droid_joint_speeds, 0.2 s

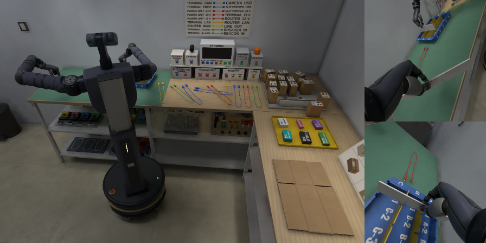R joints 64 21 -38 59 66 -74 -33, 708 -151 135, 5 3 -100, 61 79 5, 0, tips 16 40 124, 17 53 125, 6 45 63, -10 43 56, -22 42 50. L joints 104 63 -108 70 133 -69 -67, 578 393 194, 3 -3 -100, -42 91 -4, 0, tips 16 -41 124, 16 -54 125, 7 -45 63, -10 -43 55, -22 -42 51. Torso joints 680. Base. Camera -1393 10 1091, 74 -25 -62, -34 -94 -3

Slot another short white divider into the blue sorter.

[-0.08, 0.04, -0.01, 0.14, -0.06, 0.08, 0.02, 1.00, 0.000, 0.000, 0.000, 0.000, 0.000, 0.000, 0.000, 0.000, 0.000, 0.000, 0.000, 0.000, 0.000, 0.000, 0.000, 0.00, 0.00, 0.00, 0.00, 0.00, 0.00, 0.00, 1.00, 0.000, 0.000, 0.000, 0.000, 0.000, 0.000, 0.000, 0.000, 0.000, 0.000, 0.000, 0.000, 0.000, 0.000, 0.000, 0.000, 0.000, 0.000, 0.00]
